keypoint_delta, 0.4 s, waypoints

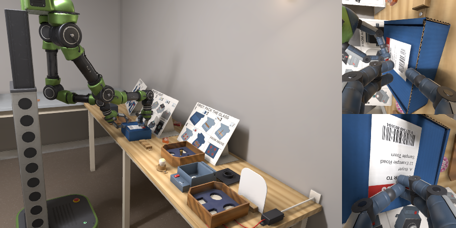R -175 633 1772, -33 86 39, -56 -51 66, 0, tips 0 1 143, 12 6 147, -12 6 146. L -280 610 1720, 77 52 38, -46 86 -23, 17, tips 0 19 146, 12 -16 146, -12 -16 147. Base. Camera 714, 2 29 96, 100 -6 0

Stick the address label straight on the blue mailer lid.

R477503474504502497499498503t500500500i500492498m500497499 L437474505502496502498504500t500498499i500500500m500500500 B500500500
